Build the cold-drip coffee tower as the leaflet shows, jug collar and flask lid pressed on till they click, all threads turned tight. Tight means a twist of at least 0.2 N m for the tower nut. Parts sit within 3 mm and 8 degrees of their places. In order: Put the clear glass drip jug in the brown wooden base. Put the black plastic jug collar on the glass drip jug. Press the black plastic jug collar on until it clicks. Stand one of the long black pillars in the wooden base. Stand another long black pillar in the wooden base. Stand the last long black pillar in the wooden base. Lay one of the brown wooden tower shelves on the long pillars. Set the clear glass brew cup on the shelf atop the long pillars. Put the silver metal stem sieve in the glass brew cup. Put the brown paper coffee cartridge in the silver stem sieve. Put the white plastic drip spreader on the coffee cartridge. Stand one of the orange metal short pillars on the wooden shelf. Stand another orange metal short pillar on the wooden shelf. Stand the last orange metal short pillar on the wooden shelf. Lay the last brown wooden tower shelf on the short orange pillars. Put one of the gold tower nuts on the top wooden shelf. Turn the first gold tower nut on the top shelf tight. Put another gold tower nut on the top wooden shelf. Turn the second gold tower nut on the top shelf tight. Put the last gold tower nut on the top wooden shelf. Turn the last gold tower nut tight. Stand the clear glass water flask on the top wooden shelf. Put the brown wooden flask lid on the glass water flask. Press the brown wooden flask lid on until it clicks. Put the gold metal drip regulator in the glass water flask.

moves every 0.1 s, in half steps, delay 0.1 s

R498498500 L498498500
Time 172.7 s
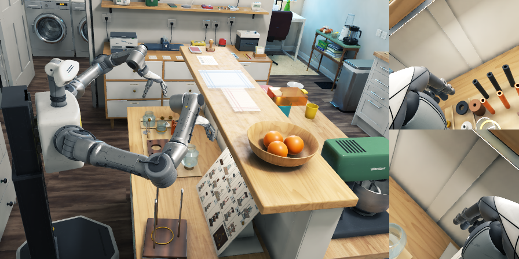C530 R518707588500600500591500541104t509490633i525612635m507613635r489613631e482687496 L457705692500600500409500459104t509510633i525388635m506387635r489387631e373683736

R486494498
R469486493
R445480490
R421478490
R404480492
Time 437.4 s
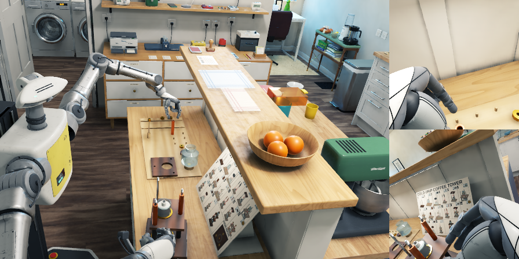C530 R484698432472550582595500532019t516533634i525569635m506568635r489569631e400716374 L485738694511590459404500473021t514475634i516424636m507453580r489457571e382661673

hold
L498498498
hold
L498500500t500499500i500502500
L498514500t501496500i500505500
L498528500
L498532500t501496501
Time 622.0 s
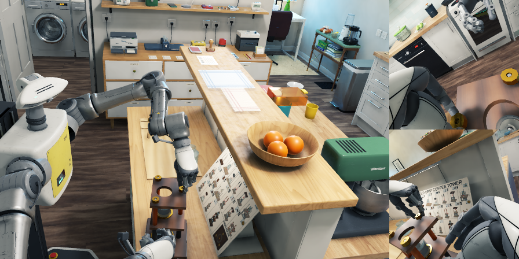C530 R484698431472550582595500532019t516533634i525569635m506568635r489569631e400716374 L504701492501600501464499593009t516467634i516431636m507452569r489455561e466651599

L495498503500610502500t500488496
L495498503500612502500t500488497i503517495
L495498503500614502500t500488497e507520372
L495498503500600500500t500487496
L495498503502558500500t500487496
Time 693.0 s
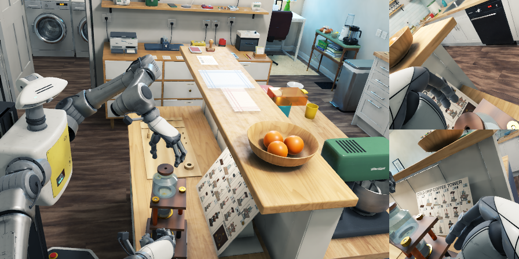C530 R484698431472550582595500532019t516533634i525569635m506568635r489569631e400716374 L487671492502600499405502531069t512492634i526407636m507406636r489456571e457629590

hold
hold
Li500499500m500501499
Lt499504500i498494500m499513496
Lt498511500i494488500m498536478
Lt497515499i493484499m499543458
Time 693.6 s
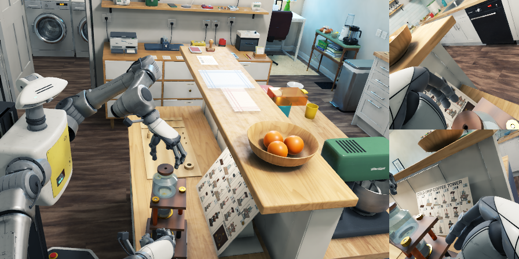C530 R484698431472550582595500532019t516533634i525569635m506568635r489569631e400716374 L487672492502600499405502531070t511493634i525405636m507410634r489456571e457630590

Lt498514499i493488498m501531455
hold
hold
Lm501500494
hold
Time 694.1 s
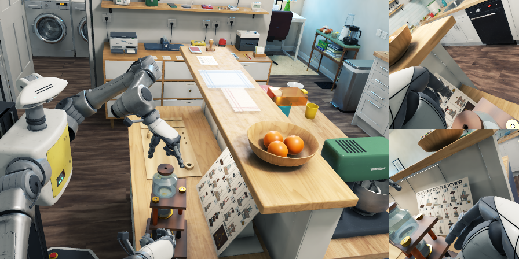C530 R484698431472550582595500532019t516533634i525569635m506568635r489569631e400716374 L487672492502600499405502531073t509510633i516388634m506453585r489456571e457630590

hold
Lm500500499
hold
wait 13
L507504523t501494501i500507501
L515512549500498500500t502490501i500510501
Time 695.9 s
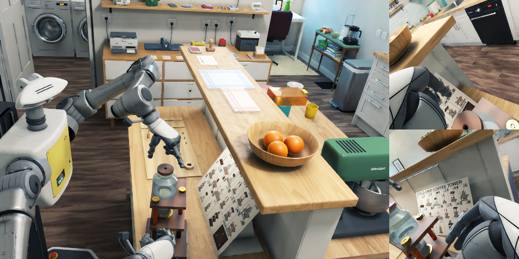C530 R484698431472550582595500532019t516533634i525569635m506568635r489569631e400716374 L488672492502600499405502532073t509510633i516388634m507453581r489456571e457630590

L516518579t502488501i500512501
L513522601t502489500i500510500
L507526610500498500500t502490500i500511500e483524599
L503528612t502490500i500511500e475522597
L497528611t502489500i500511500
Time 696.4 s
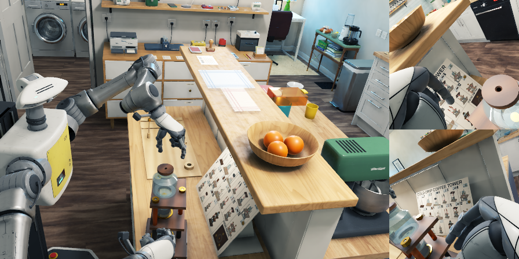C530 R484698431472550582595500532019t516533634i525569635m506568635r489569631e400716374 L491678515502600499405502530047t511493634i516407636m507453581r489456571e455635610

L495528611502498502500t502489500i500511500
L495530611502496502500t502490500i500511500
L493530612t502492500i500505500
L489528612500498502500t501493500i500505500e438526590
L487528611500496500500t499499500i500507499m500500499
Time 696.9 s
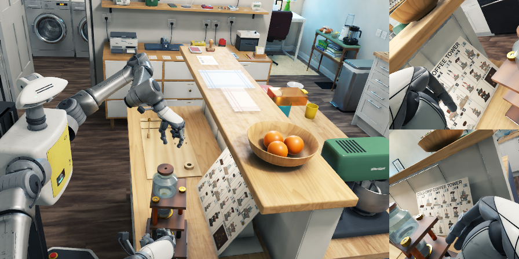C530 R484698431472549582595500532019t516533634i525569635m506568635r489569631e400716374 L490687544502600499404502528025t514478634i517421636m507453581r489456571e444643637

L485528609502496500500t501485497i502522495m500500497r500500497
L485530609502496502500t500501500i500501500m499500500r500501500
L485530611t500499500i500498501m500500501r500500501
L483530611500496502500t499505501i498489502
L481530610500496500500
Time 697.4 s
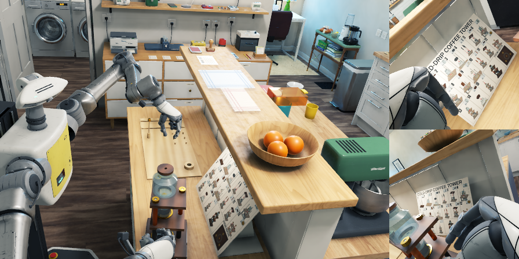C530 R484698431472549582595500532019t516533634i525569635m506568635r489569631e400716374 L487695573501600499403501525017t515474634i517428635m507453580r489457571e422650658

L479530610500496500500i499497500
L477530610502496500500
L476530608502496502500
L476530608500496502500
L474530607500496500500
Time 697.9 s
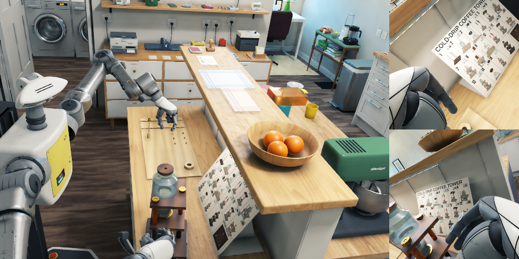C530 R484698431472550582595500532019t516533634i525569635m506568635r489569631e400716374 L481703602500600500402500522019t515474634i516425635m507453580r489456572e395654670

L472530607500496500500
L472530607500496500500
L470530607502496500500e424498496
L468532606502496500500e432500494
L466532604e438502493
